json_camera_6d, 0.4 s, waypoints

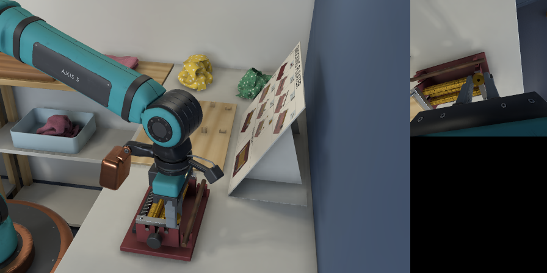R -62 159 882, -3 85 52, -23 50 -83, 25. Camera 688, 2 -85 -52
{"arm": {"position": [-0.062, 0.159, 0.882], "rotation": [0.972, 0.141, -0.186, -0.232, 0.500, -0.834], "gripper": 0.025}}

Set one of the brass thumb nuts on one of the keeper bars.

{"arm": {"position": [-0.061, 0.161, 0.882], "rotation": [0.971, 0.143, -0.189, -0.236, 0.499, -0.834], "gripper": 0.040}}
